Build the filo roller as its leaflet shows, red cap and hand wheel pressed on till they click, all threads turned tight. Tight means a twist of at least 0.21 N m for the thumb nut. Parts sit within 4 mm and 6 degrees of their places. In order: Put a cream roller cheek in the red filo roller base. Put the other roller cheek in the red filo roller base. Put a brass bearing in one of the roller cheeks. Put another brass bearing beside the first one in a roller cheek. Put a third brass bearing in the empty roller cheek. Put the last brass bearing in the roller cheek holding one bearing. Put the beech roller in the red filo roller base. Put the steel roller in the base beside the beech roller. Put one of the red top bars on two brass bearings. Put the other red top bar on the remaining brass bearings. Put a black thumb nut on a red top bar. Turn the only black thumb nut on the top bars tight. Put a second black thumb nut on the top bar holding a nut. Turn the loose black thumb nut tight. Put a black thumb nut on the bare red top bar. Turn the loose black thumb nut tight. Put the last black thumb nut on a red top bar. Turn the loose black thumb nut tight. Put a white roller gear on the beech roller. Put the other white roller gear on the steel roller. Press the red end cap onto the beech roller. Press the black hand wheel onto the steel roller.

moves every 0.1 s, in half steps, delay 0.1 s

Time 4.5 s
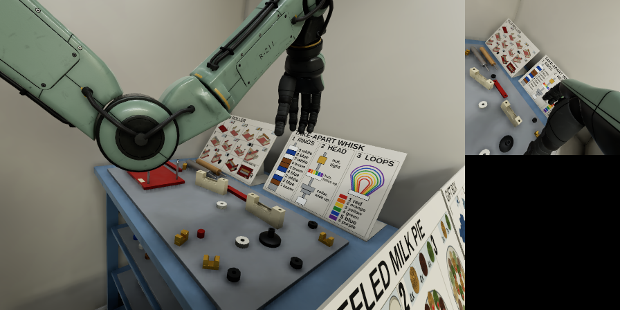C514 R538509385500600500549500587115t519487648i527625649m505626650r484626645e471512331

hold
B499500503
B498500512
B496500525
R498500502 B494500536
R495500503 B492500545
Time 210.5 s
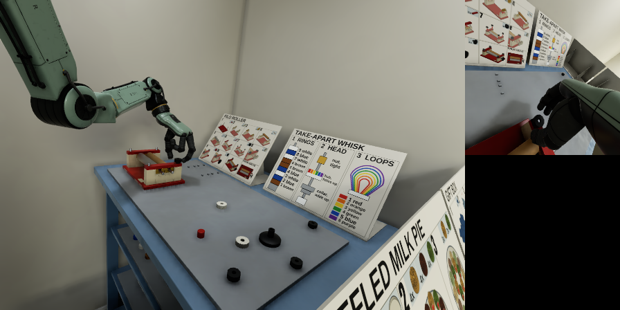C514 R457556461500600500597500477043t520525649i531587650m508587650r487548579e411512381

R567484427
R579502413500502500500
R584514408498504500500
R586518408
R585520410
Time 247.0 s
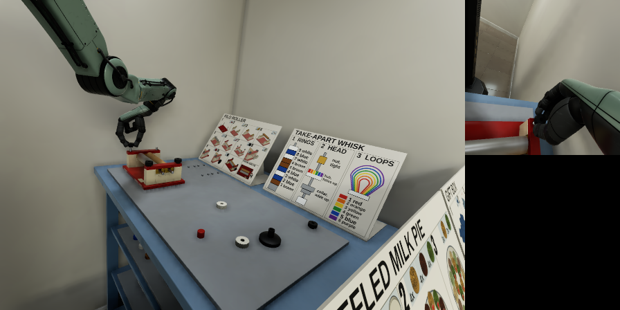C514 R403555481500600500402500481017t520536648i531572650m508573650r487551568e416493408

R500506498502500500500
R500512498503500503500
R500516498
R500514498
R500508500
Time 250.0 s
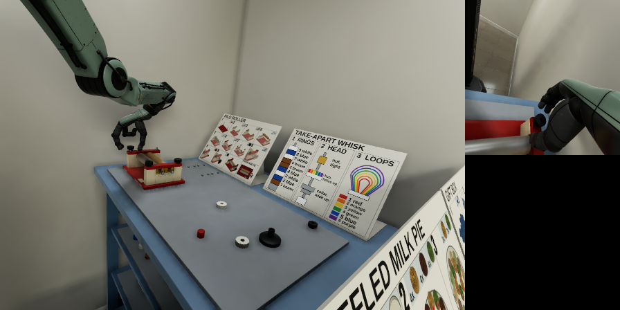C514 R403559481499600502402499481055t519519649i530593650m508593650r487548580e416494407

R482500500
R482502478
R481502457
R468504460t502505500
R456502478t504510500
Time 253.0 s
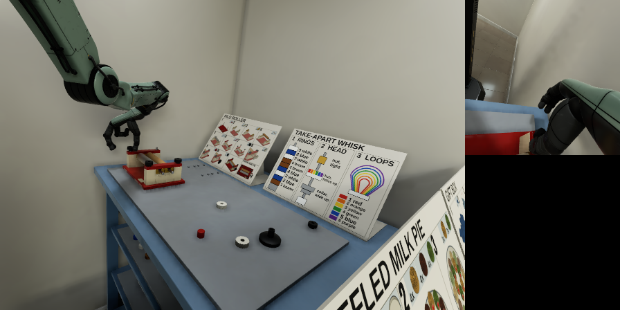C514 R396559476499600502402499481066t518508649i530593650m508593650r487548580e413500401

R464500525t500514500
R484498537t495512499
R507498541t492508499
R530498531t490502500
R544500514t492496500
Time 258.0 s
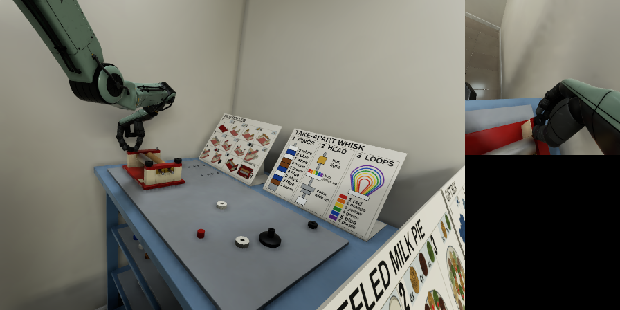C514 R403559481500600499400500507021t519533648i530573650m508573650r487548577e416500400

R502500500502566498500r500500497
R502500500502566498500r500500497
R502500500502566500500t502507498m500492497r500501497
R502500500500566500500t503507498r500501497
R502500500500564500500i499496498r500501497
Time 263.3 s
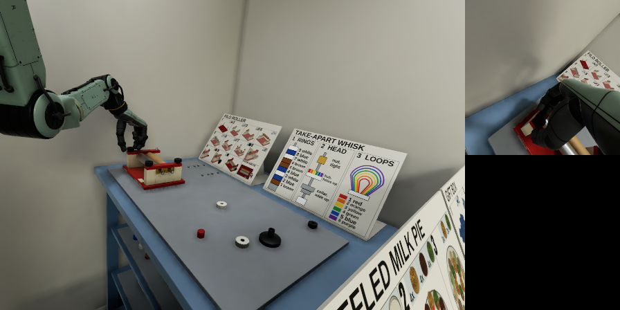C514 R404559481500600500547500588042t520526648i531587650m509587650r487548579e400517367

R500470500
R518462492500504500500
R552468477500510500500
R584478463500514502500
R604488455498518502500
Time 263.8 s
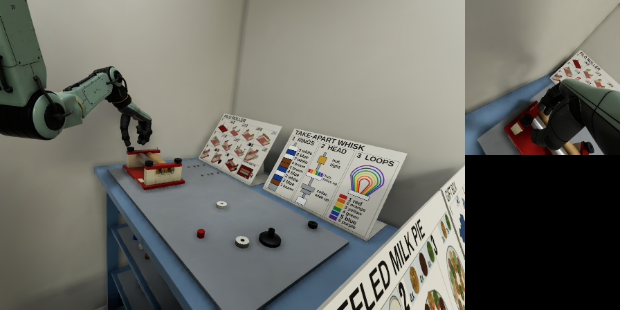C514 R411552477500600500552500586042t520526648i531587650m509587650r487548579e401517367

R611494453498520500500
R611496453500520498500
R611496451500520498500
R611496451498520498500
R613496451498520498500
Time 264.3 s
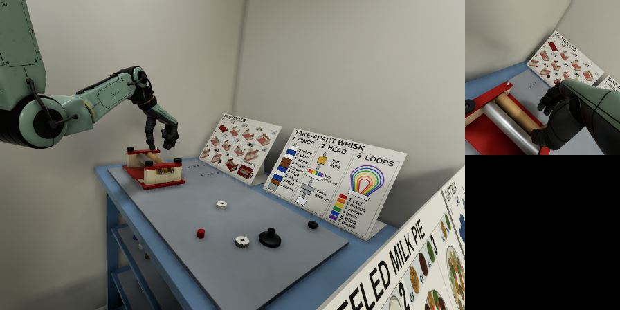C514 R444550463499600500568500573042t520526648i531587650m509587650r487548579e408519358

R613496451498520498500
R613496453498520498500
R613496453500522498500
R611496453500522498500
R611496453498520498500
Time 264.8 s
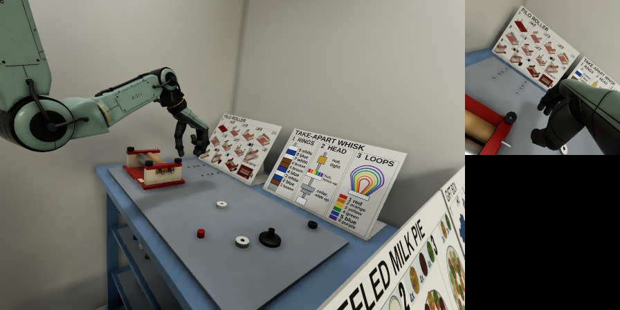C514 R472549451499600500580500560042t520526648i531587650m509587650r487548579e412519357

R613494451498520498500
R613494451500520498500
R613496453498520498500
R613496453498520498500
R613494453498522498500
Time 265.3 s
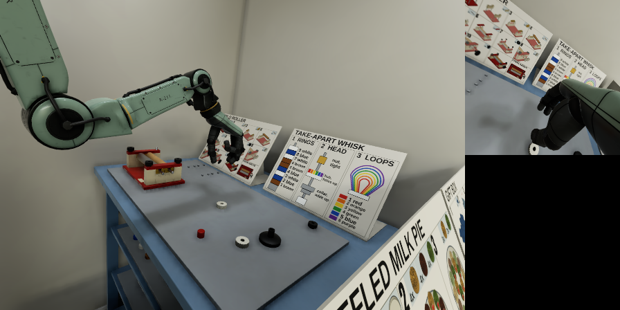C514 R503548437499600500590501544042t520526648i531587650m509587650r487548579e421517360

R613494451500522498500
R613494453500520498500
R613496453498520498500
R613494453498520498500
R613494453498520498500
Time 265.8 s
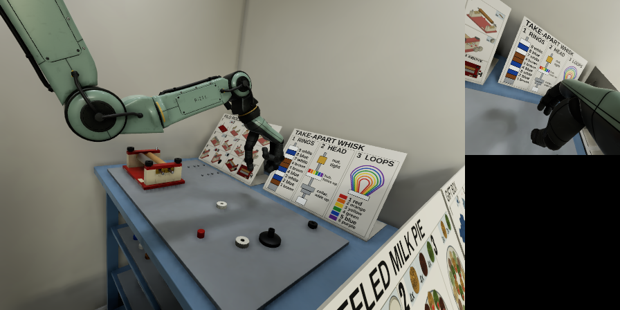C514 R534547424499600500597501526042t520526648i531587650m509587650r487548579e437512364

R613494453498520498500
R613494453500520498500
R608494454500520498500
R599494458501518496500
R581494467499516496500
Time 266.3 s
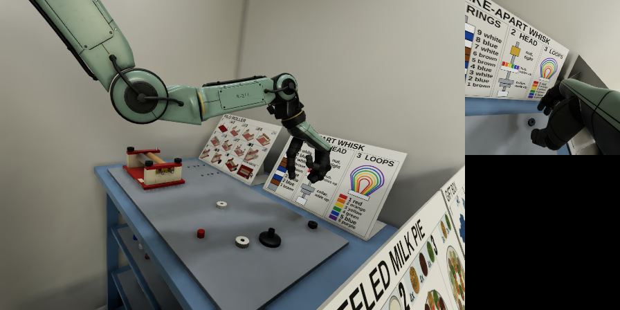C514 R564545411499600500600501508042t520526648i531587650m509587650r487548579e457501366

R556496478498510498500
R531496488500506498500
R513498497
hold
hold
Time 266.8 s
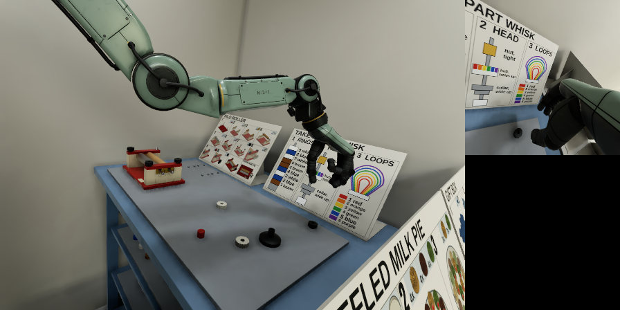C514 R575545406499600500600501501042t520526648i531587650m509587650r487548579e467494367

hold
hold
R500504500
R500514500e498516500
R500530500e498534500
R500544500e498544500
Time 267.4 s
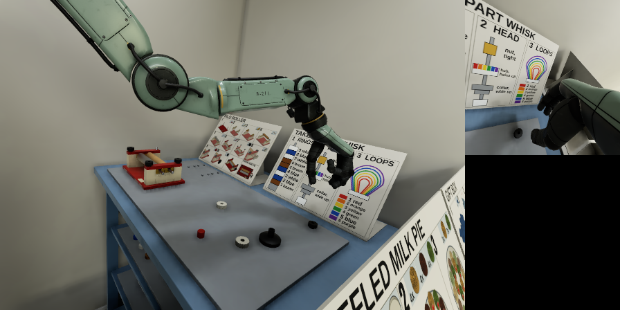C514 R575546406500600500600500501042t520526648i531587650m509587650r487548579e466495367

R500552502e498544500
R500550502e498542500
R500544500e498542500
R500540500e500542500
R500540500e500542500
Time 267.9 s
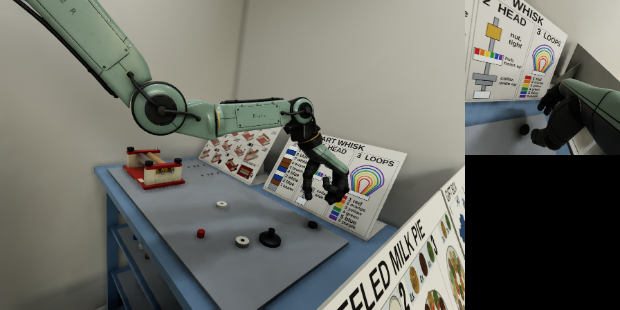C514 R575559406500600500600500501042t520526648i531587650m509587650r487548579e466507367

R500540500e498542500
R500536500e498542500
R500524500e500538500
R500510500
R500500500
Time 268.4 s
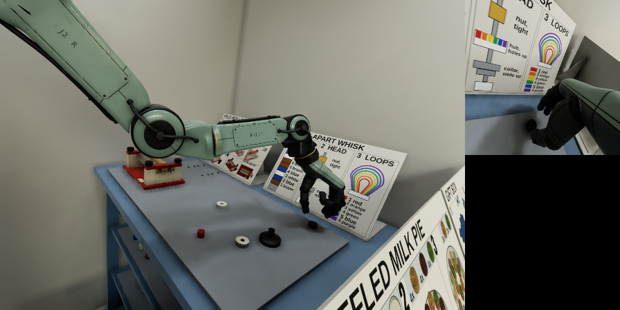C514 R575569406500600500600500501042t520526648i531587650m509587650r487548579e466518367

hold
hold
hold
R500514500
R498526500
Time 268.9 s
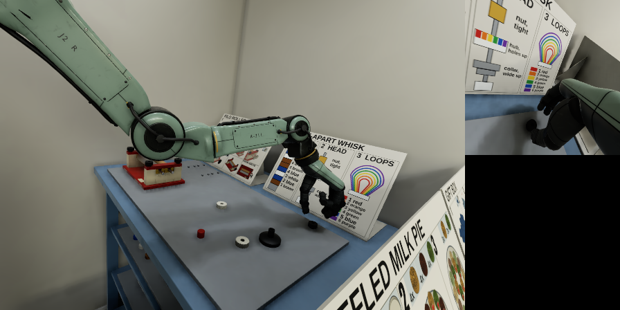C514 R575569406500600500600500501042t520526648i531587650m509587650r487548579e466519367

R498536500
R500540500
R500536500498500498500
R500528500
R500516500500500500500
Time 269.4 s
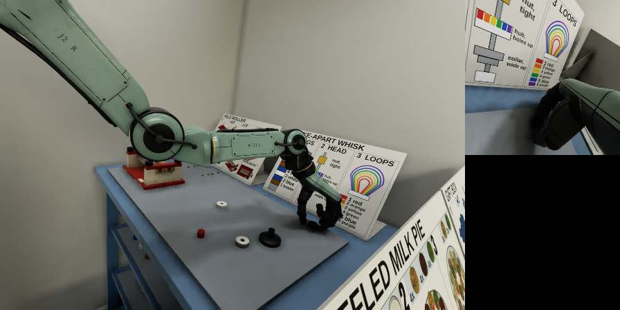C514 R575579406500600499600500501042t520526648i531587650m509587650r487548579e466519367

hold
hold
Rt500501500i500498500m500499500
Rt500504500i500495500m500496500
hold
Rt500504500i500495500m500495500
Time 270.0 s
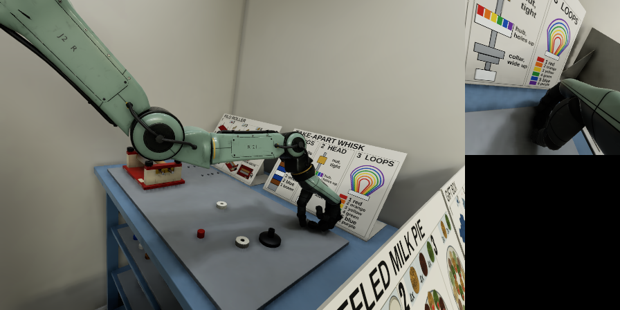C514 R575580406500600500600500501038t519527649i531584650m509584650r487548579e466519367

Rt500504500i500495500m500495500
Rt500504500i500495500
Rt500505500i500494500m500495500
Rt500505500i500494500m500495500
Rt500505500i500494500
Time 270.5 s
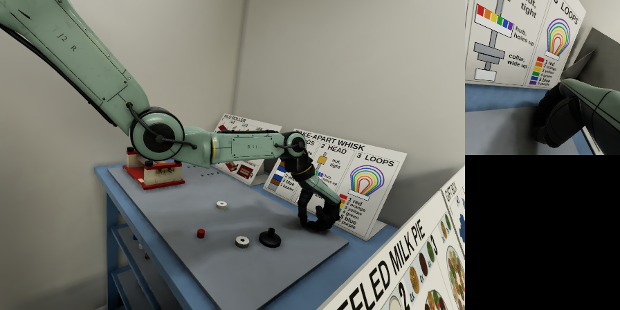C514 R575580406500600500600500501027t519531649i531576650m509577650r487548579e466519367

Rt500506500i500494500m500495500
R500504500t500501500i500499500m500495501
Rm500495500
Rt500504499i500497499m500499500
Rt501510498i499494498m499498498
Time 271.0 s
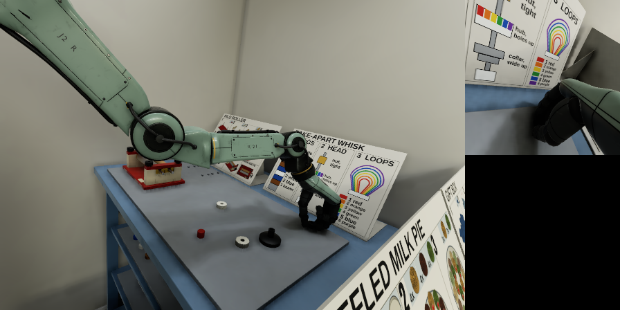C514 R575580406500600500600500501021t519532649i531573650m509571650r487548579e466519367

Rt501516497i499491498m499496498r500500497
Rt502520495i498490497m499493497r500500496
Rt502518495
R500504500i498490497r500500497
Rr500500497
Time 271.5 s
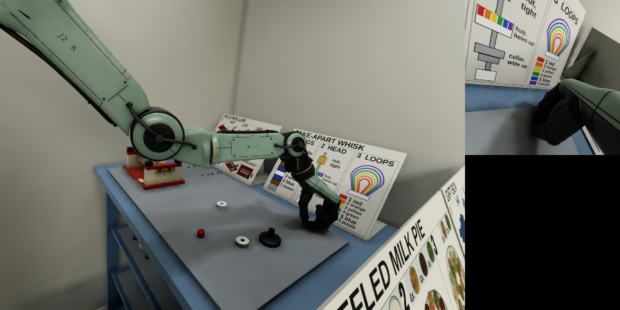C514 R575580406500600500600500501017t519535649i531571650m508571650r487548575e466519367

Rr500500497
Rr500501497
R500500500r500501497
R500484500
R498466502500498500500m500493497r500501497
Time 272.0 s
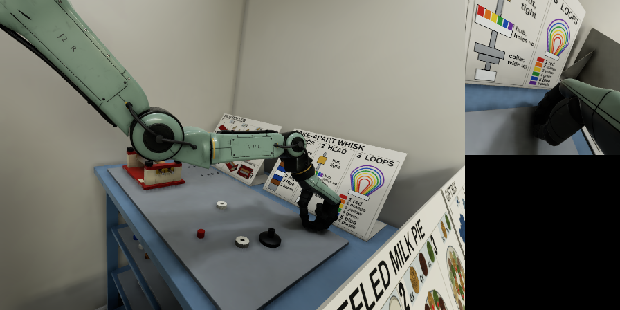C514 R575580406500600500600500501017t519535649i531571651m508571650r487549571e466519367

R483450513497490503500
R462448524494480507500
R437462544491468512500r500502499
R414480557488456518500
R404488565486448517500
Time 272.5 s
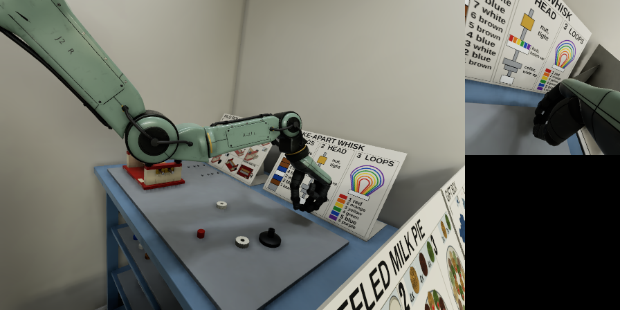C514 R564568413495600494598507519017t519535649i531571651m508571650r487551568e463521368

R400488566488444518500
R397488568488444518500
R397488568490442518500
R395488569490440518500
R395488569492440517500
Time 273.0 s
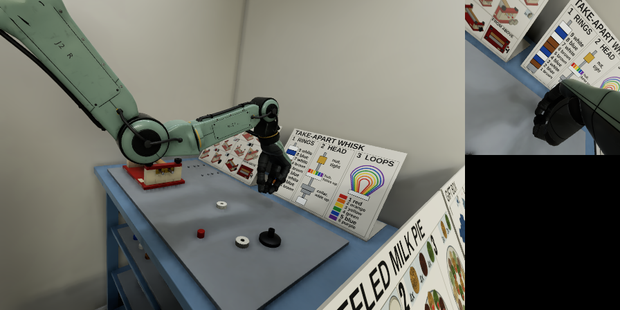C514 R536565430488597478573524564017t519535649i531571651m508571650r487552568e456524373

R395488567493440515500
R396488565495438513500
R393486567497438514500
R393486567497438514500
R394488565499436514500
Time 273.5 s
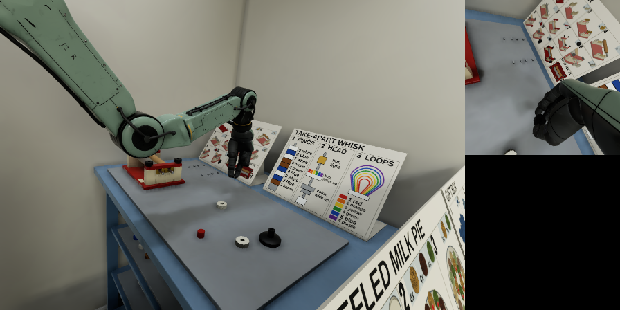C514 R508561448494594466523534591017t519535649i531571651m508571650r487552568e450524382

R394488565501436515500
R394486565503436513500
R394486565503436513500
R394486563505436513500
R392486562507436514500
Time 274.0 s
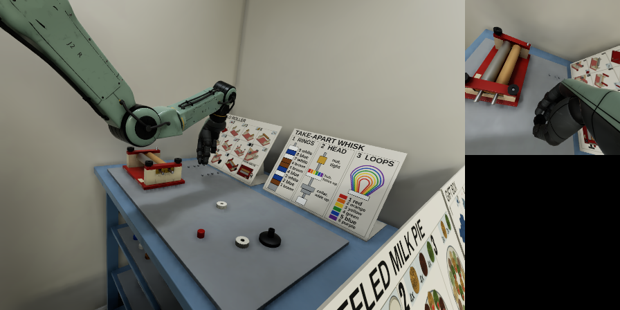C514 R479558465505594467463533587017t519535649i531571651m508571650r487552568e444520393

R395486561509436514500
R395486561511436515500
R395486561513436515500
R395486561515436516500
R396486561515436516500
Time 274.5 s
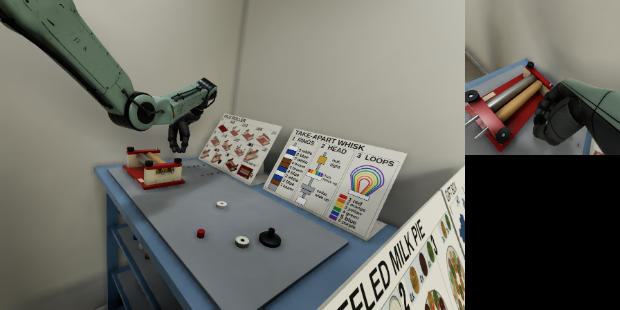C514 R451554483510598481416519551017t519535649i531571651m508571650r487552568e437513406

R406486557515440516500i498489496
R441490536510464510500
R479496512505488505500
hold
hold
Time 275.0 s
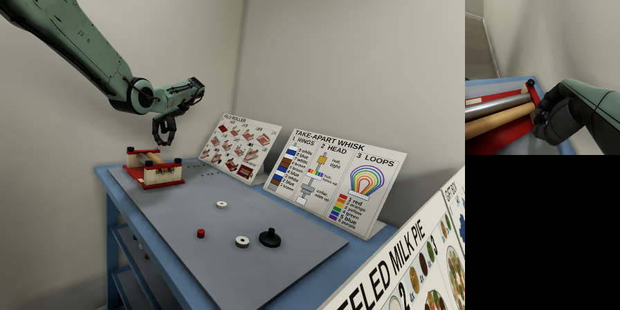C514 R434552493506600492402508520017t519535649i532571650m508571650r487552568e432504416

hold
R467498521507480508500
R436496539512460513500
R446510531508468510500
R474526515503486505500
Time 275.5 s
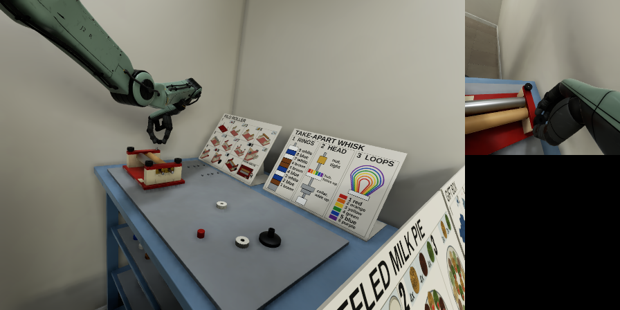C514 R426552498501600498400501502017t519535649i532571650m508571650r487552568e430499421

R495520503502496500500
hold
R500500498
hold
hold
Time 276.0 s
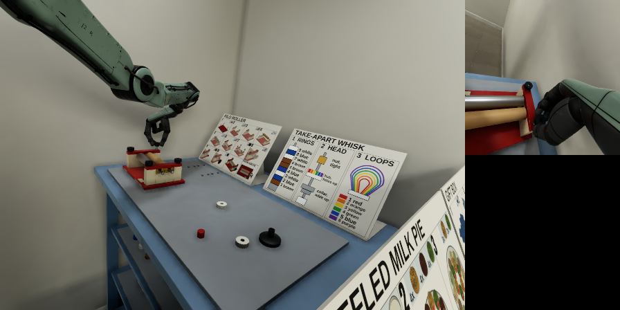C514 R424555499500600499400500499017t519535649i532571650m508571650r487552568e429496423

hold
R502506500
R502512500500500502500
R500514500
R500514502
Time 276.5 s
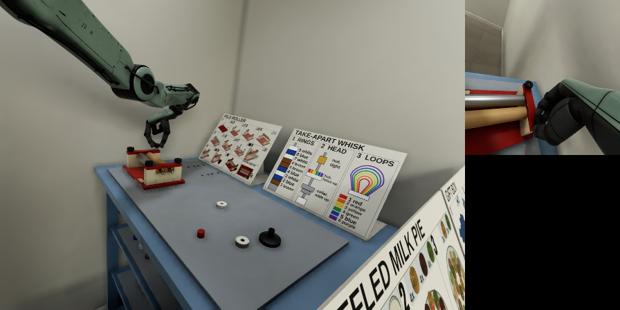C514 R424557499499600499400499499017t519535649i532571650m508571650r487552568e429495423

hold
R500502500
R500504500
hold
Rt501513497i498492497m500495498
Rt500504499i499497499m500498499
Rt500499500i500501500m500501500
hold
Ri500501500m500501500
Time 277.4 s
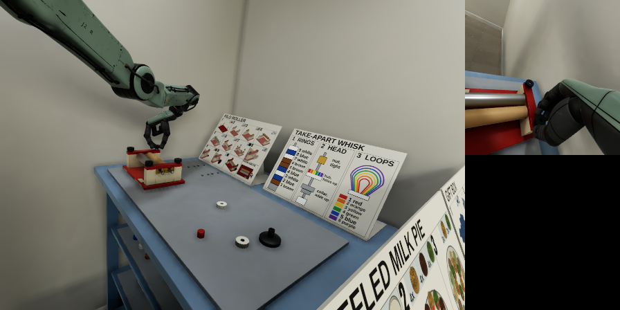C514 R424558499499600499400499499020t519533649i532572650m508571649r487552568e429495424

Rt500499500i500501500m500501500
Rt500497500i500503500m500503500
Rt500494500i500509500m500510500r500498503
Rt501492500i499514499m500513500r500499506
Rt501491499i499513499m500513500r500499506
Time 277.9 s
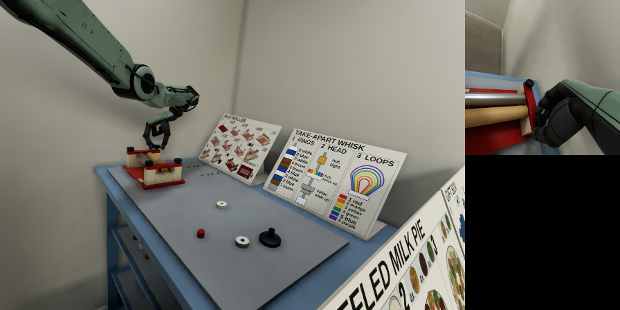C514 R424559499499600499400499499031t519528649i532578650m508578649r487551569e429495424

Rt500490500i499511500m500511501r500499507
Rt500493500i500507500m500508500r500499506
Rt500497500r500498505
Rm500502500
Rt500502500
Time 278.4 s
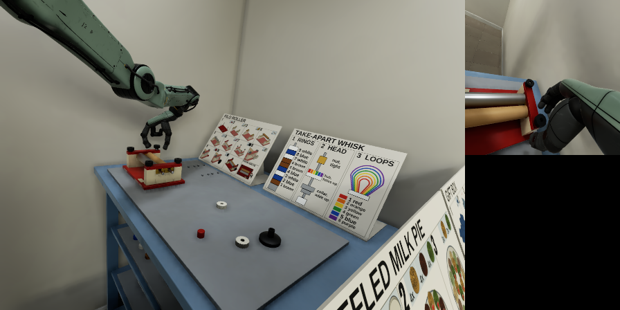C514 R424559499499600499400499499055t519518648i531592650m508593650r487548579e429495424

Rt500501500
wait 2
R498500500
R491502504
R482502506
R482502508
R485502505
R484500488
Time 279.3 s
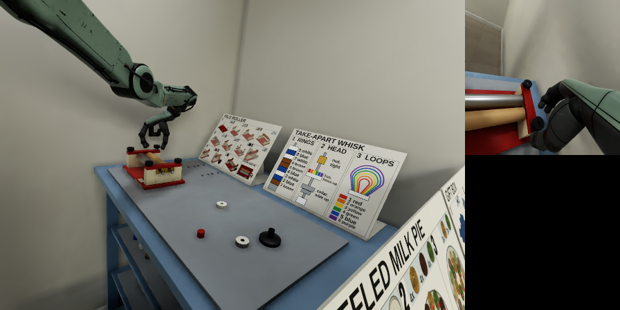C514 R421559500499600499400499499054t519519649i531592650m508593650r487548579e428494425

R480500471
R473500465t501504500
R462498475t503508500
R454498494t503512500
R457500519t500514500
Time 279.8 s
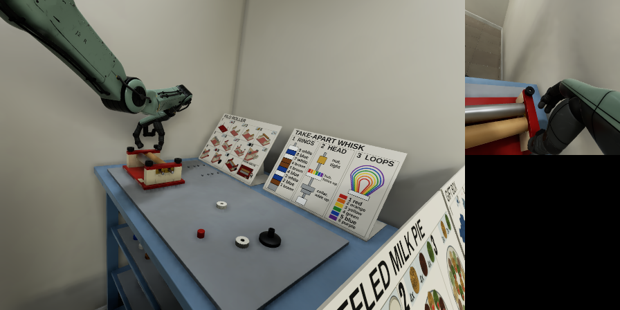C514 R416559495500600499400500499064t521510649i531592650m508593650r487548579e424505418

R472502535t496512499
R499502541t494507499
R521502533t497499500
R537498516t499495500
R544498497t500492501
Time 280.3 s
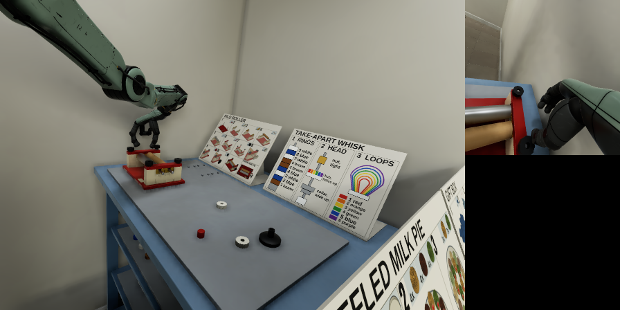C514 R411560503499600499400499499047t520527648i531592650m508593650r487548580e423495425

R539502480t502491501
R526502467t505490501
R505502458t509492501
R482500459t510498501
R460498475t508503500
